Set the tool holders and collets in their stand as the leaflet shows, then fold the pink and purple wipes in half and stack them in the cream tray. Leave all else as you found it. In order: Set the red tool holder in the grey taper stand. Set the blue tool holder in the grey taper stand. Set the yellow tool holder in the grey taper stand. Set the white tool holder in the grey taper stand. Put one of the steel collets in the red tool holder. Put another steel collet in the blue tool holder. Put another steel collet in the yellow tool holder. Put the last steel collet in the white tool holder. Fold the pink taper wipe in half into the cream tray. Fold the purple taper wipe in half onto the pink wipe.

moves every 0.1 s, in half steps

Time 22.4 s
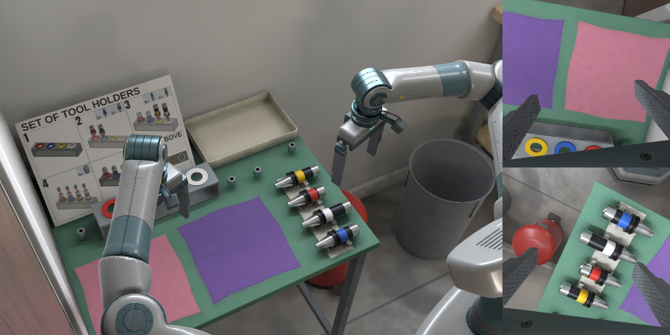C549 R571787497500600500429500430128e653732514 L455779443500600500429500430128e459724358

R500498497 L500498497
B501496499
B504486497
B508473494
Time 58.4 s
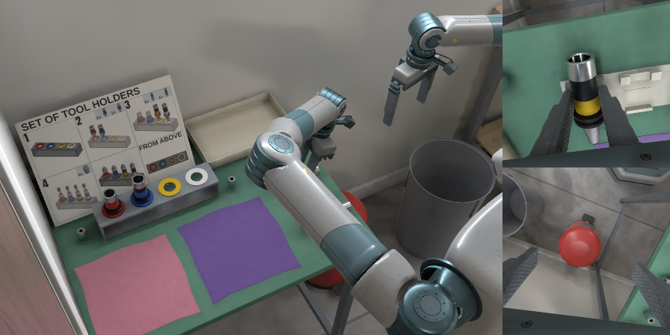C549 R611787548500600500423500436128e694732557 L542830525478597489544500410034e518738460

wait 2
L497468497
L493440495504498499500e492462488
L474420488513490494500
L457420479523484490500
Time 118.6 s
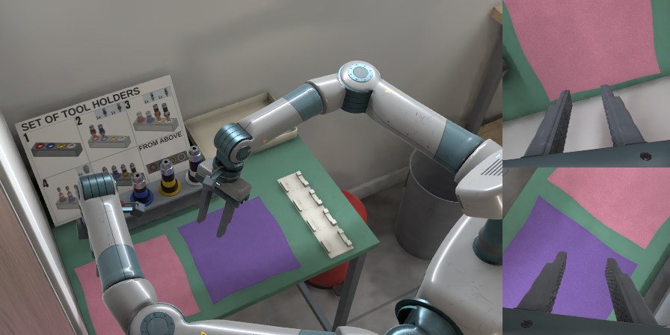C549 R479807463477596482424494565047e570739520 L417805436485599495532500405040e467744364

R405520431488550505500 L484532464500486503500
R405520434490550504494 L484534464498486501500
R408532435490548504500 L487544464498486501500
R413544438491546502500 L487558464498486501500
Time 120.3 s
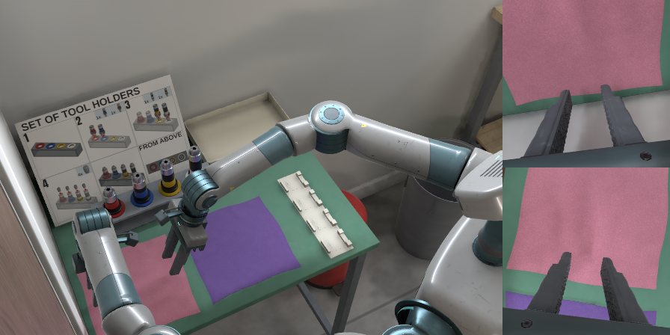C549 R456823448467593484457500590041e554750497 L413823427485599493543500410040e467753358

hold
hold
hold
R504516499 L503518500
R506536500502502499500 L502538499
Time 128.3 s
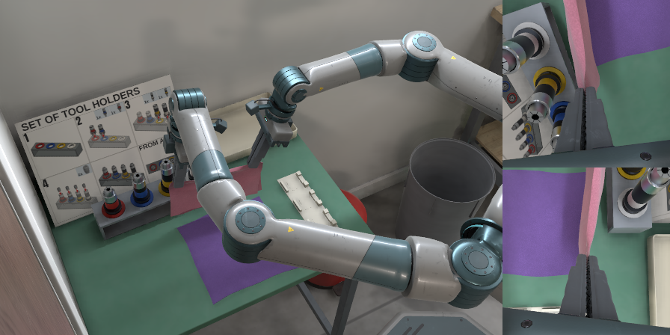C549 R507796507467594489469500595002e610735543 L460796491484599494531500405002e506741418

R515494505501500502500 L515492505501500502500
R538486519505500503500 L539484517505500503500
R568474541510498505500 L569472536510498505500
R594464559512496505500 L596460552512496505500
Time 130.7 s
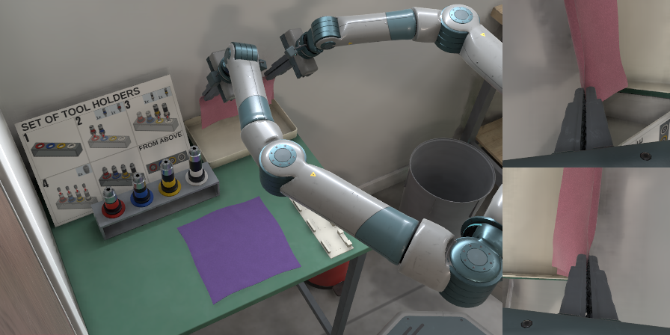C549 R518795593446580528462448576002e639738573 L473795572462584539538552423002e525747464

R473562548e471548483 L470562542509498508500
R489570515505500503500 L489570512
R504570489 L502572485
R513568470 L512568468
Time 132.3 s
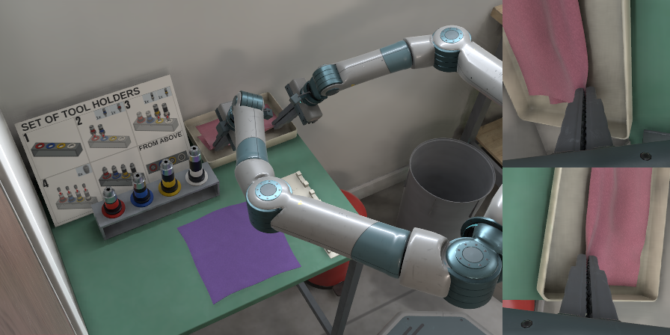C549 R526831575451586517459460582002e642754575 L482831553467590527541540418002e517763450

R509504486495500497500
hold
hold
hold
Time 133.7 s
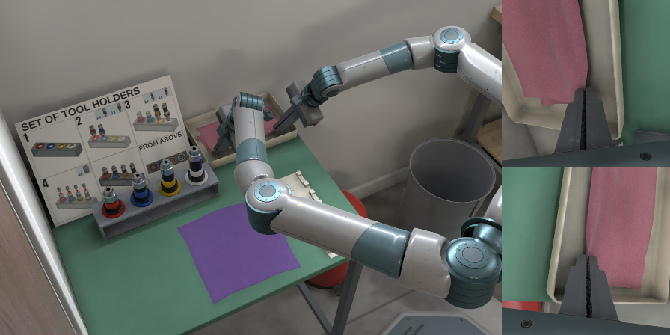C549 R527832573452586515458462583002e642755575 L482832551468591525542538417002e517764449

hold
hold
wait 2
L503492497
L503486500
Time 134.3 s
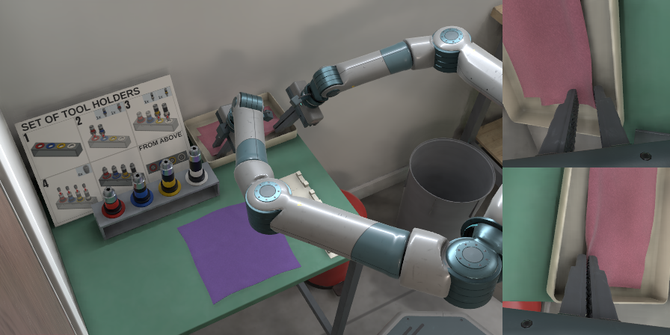C549 R527832573452586515458462583002e642755575 L482832551468591525542538417022e517764450

L502472506500500497500
L499462514500502494500
L494468527504504489500
L486482539504506483500
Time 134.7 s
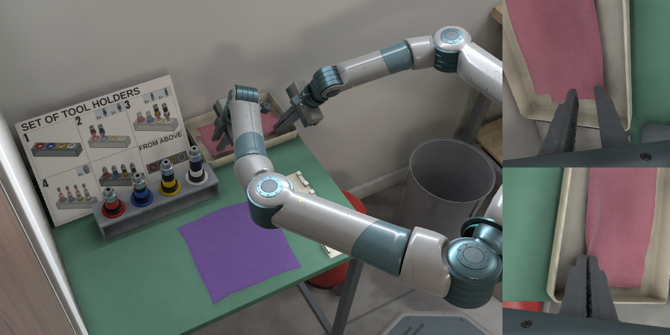C549 R527832573452586515458462583002e642755575 L481827554472592527542536417022e518761452

L483498547504508480500
L481506548504508480500
L488520535505506485500
L495528518
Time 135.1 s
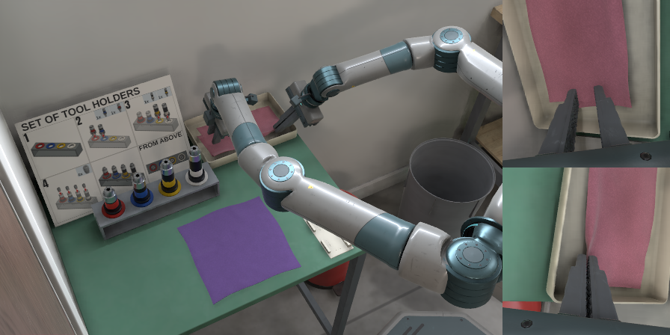C549 R527832573452586515458462583002e642755575 L478829562484594529543533416022e525761463

L500524506
hold
R502496499
hold
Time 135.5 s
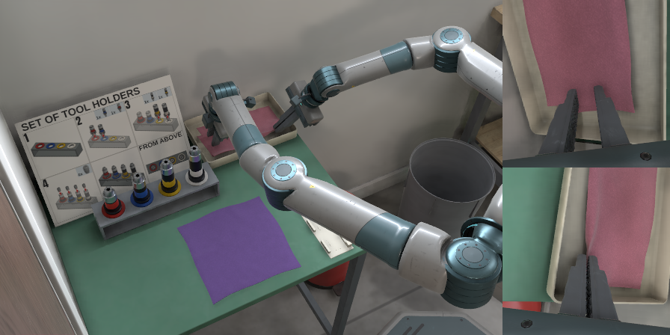C549 R527832573452586515458462583002e642755575 L478831562484594530543534416022e527763465

hold
hold
hold
L505498493
hold
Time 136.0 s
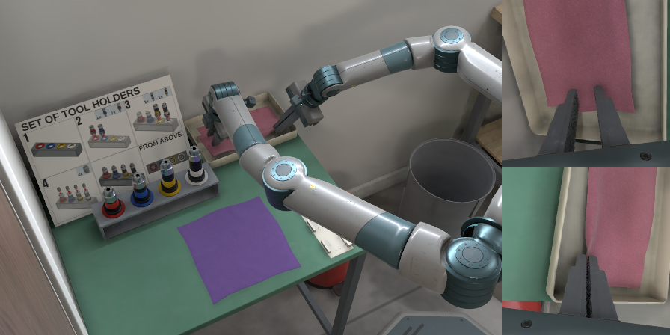C549 R527832573452586515458462583002e642755575 L478831562484594530542534416022e527763465

hold
hold
L503496497
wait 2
L503500497
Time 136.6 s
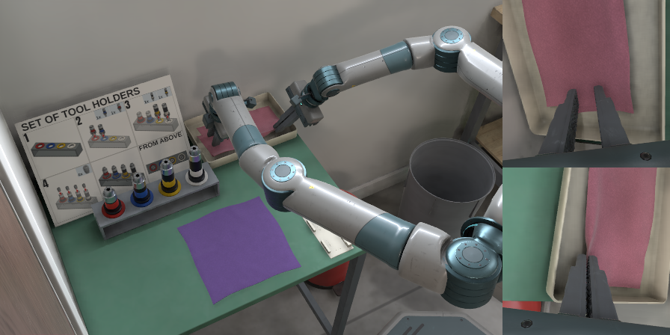C549 R527832573452586515458462583002e642755575 L478831562484594530542534416022e527763465

L503504497
L503508497
L503506497
L505504496
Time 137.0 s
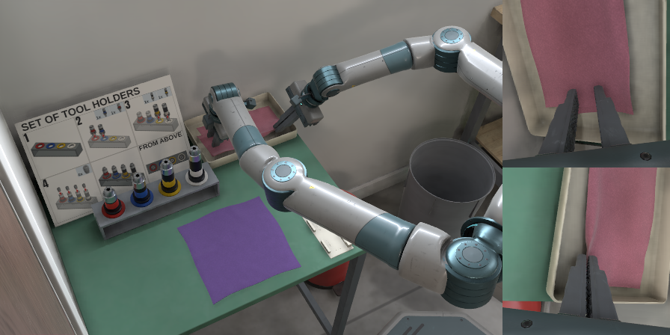C549 R527831573452586515458462583002e642755575 L478832562484594530543534416022e527764465

L505504493
L505504490
L506502489
L508504485
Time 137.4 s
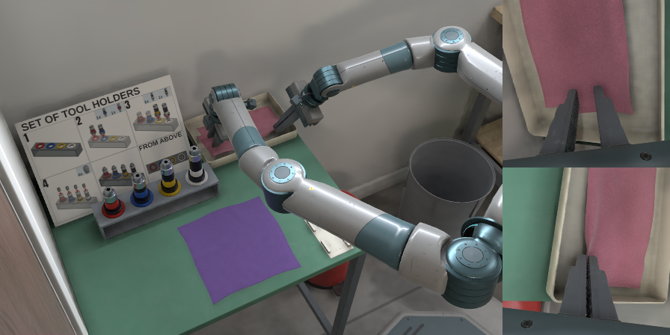C549 R527832573452586515458462583002e642755575 L478832562484594530542534416021e526764464

L507504483
L507506483
L507506483
L505506485
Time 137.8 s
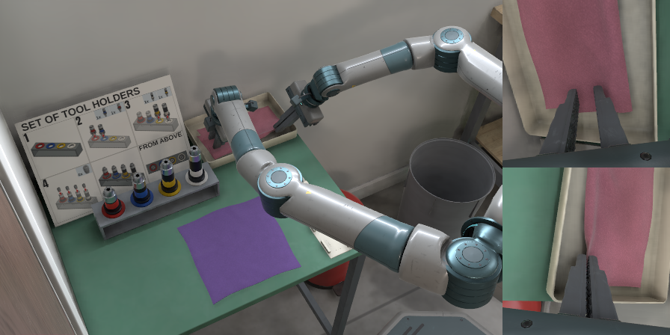C549 R527831573452586515458462583002e642755575 L479832560484594531542535416021e524764461

hold
hold
hold
hold
L505506490
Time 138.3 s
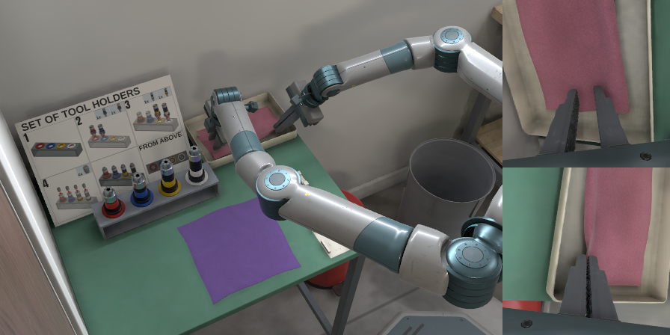C549 R527831573452586515458462583002e642755575 L479832559484594531542535416021e523764459

L505506488
L507506483
L507506481
L507508478
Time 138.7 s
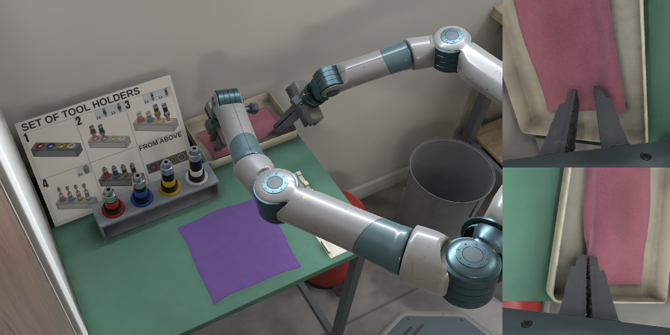C549 R527832573452586515458462583002e642755575 L480832558484594531542535416021e522765457

L507508478
L507510478
L507510478
L505510482
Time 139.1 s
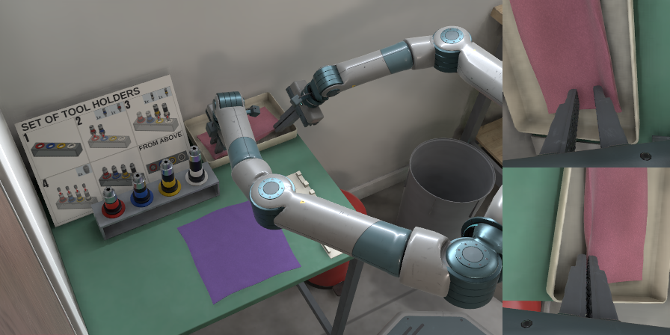C549 R527831573452586515458462583002e642755575 L481832555484594531542535416021e520765454

hold
hold
hold
R502498499500500500520 L503506492
L503502492
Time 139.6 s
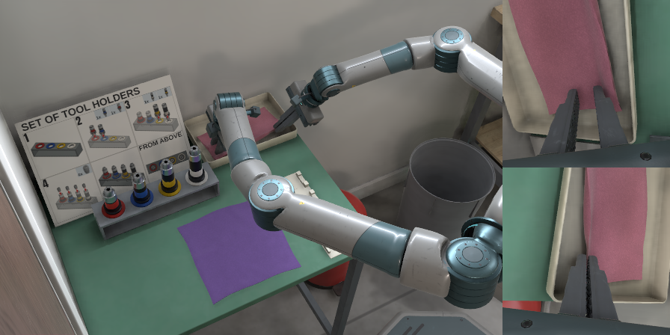C549 R527831573452586515458462583002e642755575 L481832555484594531542535416021e519765453

R502496499 L502500493
R502494499 L502496493
R502490499 L500494494
R506486498 L503486495
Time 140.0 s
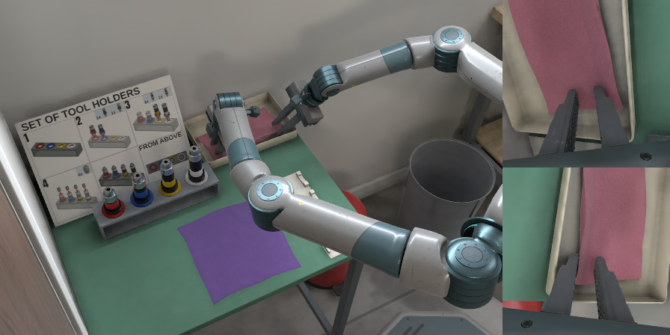C549 R526831573452586515458462583022e642755575 L481832554484594530542534416022e519765452

R517464495 L506464489
R530440489e522462516 L511438479
R542416472497500500500 L516416454499500498500
R545408445496500498500 L520408429
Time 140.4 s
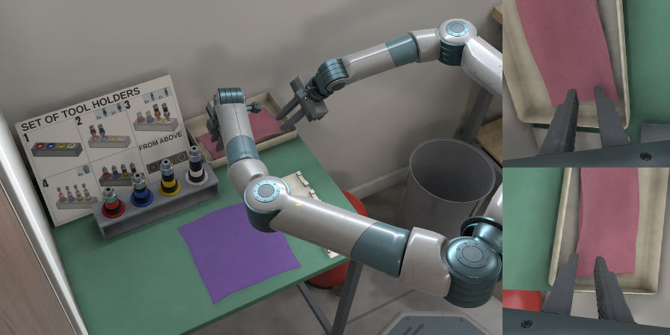C549 R530823572452586515459462583022e645749577 L482824551484594530542534416022e516760448

R535428413493500495500 L520430395495500497500
R519456385491500492500 L517456371490502495500
R504478368489502491500 L514478355488502492500
R499490360489502491500e446484465 L511490349488502492500
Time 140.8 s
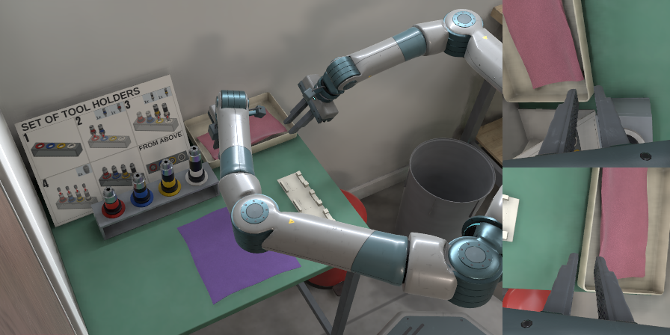C549 R534814555454588511458468585022e644743576 L484815532486595527542530415022e509756430

R497492357488502489500e436488458 L507494347485500492500
R494494356486500491504e431488452 L506494346485500492504
R488496353485500489500e424496444 L499496347484500490500
R483498353485500489504 L494500348484502490507
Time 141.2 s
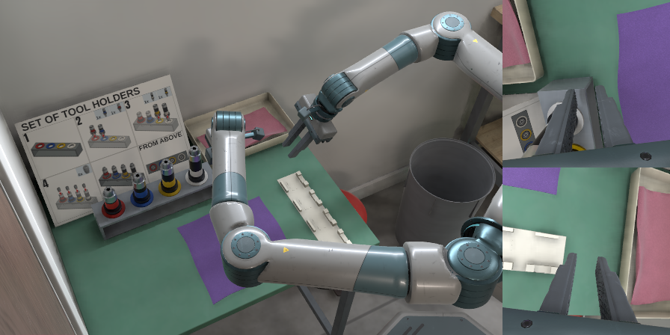C549 R532813532460591505457476587026e634740569 L485814507489597520543522413026e505755410

R476500351484502488500 L486502350484502490500
R471502352482502489505 L480504353482502492504
R469504352482502489500 L475506357481500490500
R467506353482500489504 L474508361481500490504
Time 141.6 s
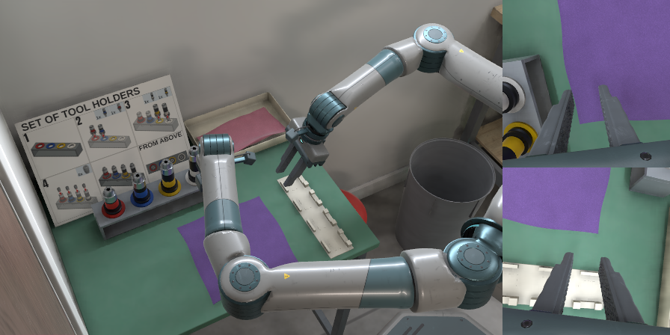C549 R527814507466594497457487589035e620741557 L481815483494599511543512411034e505754393

R465510355482500489500 L472512362481500490500
R465518363485500489500 L472518371482502492500
R473536393488502492500 L478536399486502493500
R485550431 L487550434
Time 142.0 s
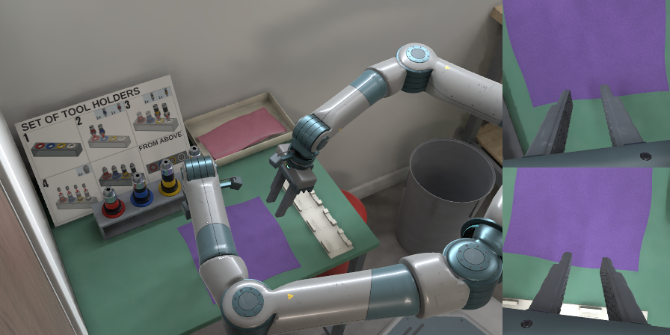C549 R521817484473596489457498590039e608746543 L476819462499600501543502410038e506755381

R495542467 L496542469
L501522489497500500500
R502506496498500501500
hold
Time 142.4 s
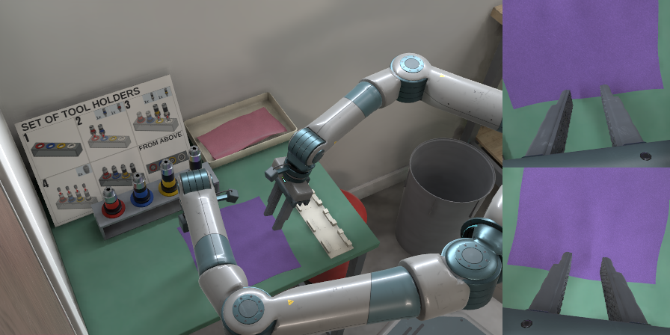C549 R520822480473595487457500590039e607749540 L475824458500600499543499410038e507757379

L503498497
hold
hold
R504498502
L503498503
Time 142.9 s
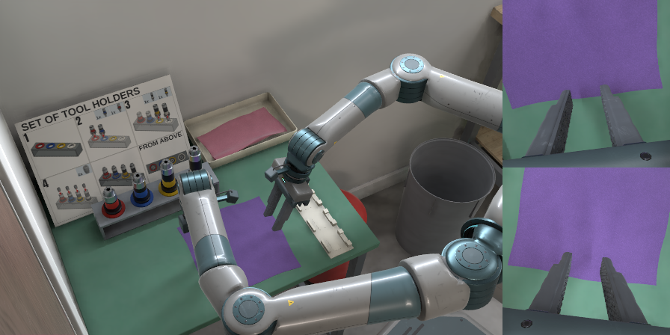C549 R520823480473595487457500590039e607750540 L475824458500600499543499410038e507757379

R504498502
L503498503
hold
hold
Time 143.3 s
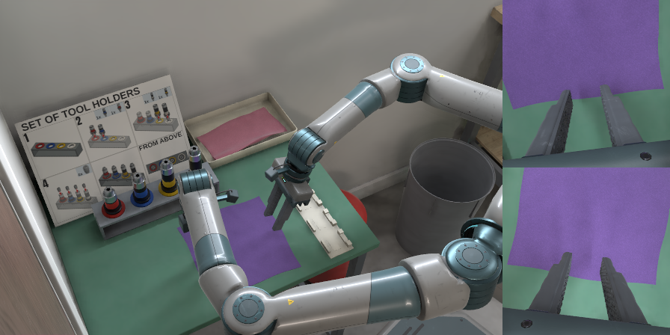C549 R520823480473595487457500590039e607750540 L475825458500600499543499410038e507757379

R503518500 L503514503
R502538499 L504532505
R500554500500498500500 L504546505501498502500
R500556500 L503550503
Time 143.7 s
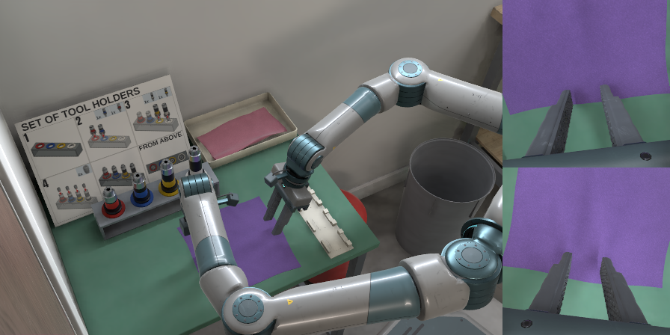C549 R520829480473595487457500590039e606753540 L475830459500600499543499410038e507758380

R502546499 L503544500
R504536499500500500500 L503532500e500508506
R503522500 L503520500
hold
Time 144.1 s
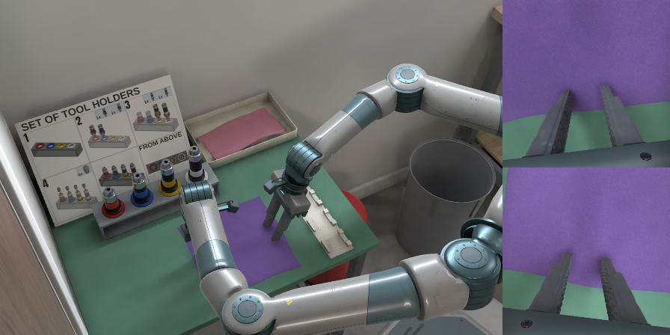C549 R520835480473595487456500590039e606757539 L475835459500600500544500410038e507760380

hold
hold
R503502500502500499493 L503502500502500499494
R503502500502500496490 L503504500500500497490
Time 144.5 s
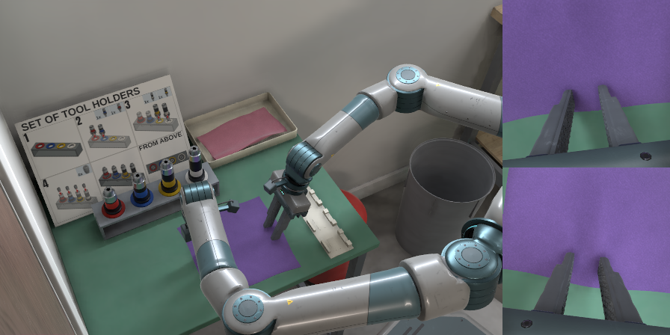C549 R520835480474596487456500590030e606757539 L475836459500600500544500410029e507760380

R502502499502500496491 L503504500502500496490
R502502499502500496490 L503504500502500496490
L503504500502500496500
R503502500503500497490 L504504499502500496490
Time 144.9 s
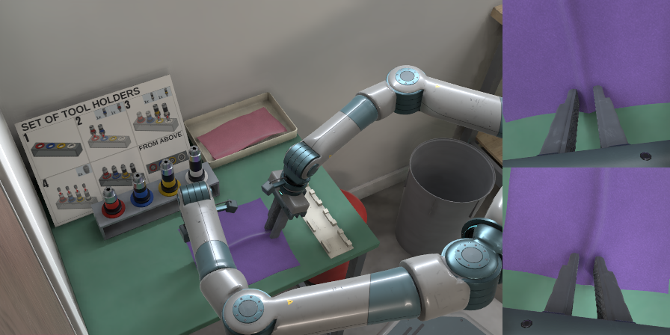C549 R520835480476596488456500590012e605757537 L475835459502600501544500410012e507760380

R503502500503500497490 L503504500502502496490
R503502500502500496494 L503504497502502496494
R503502500502500496494 L503504497502500496494
L503504497502500496500
